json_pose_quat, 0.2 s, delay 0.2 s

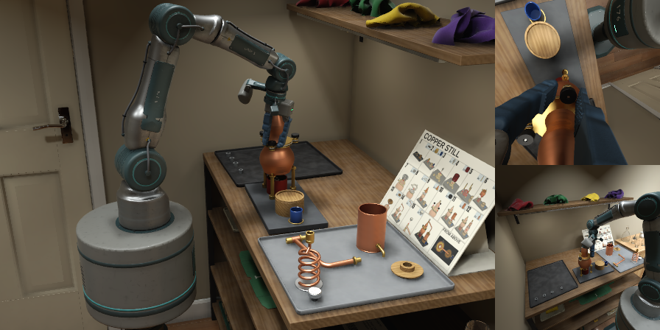R 452 129 228, -14 11 -98, -81 55 18, 34. Base. Camera -52 -1567 825, 23 90 -36, 97 -26 -2
{"arm": {"position": [0.452, 0.129, 0.228], "rotation": [0.038, 0.466, -0.880, -0.081], "gripper": 0.034}, "base": [0.000, 0.000, 0.000]}

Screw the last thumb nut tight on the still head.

{"arm": {"position": [0.455, 0.128, 0.227], "rotation": [0.037, 0.463, -0.882, -0.079], "gripper": 0.014}}
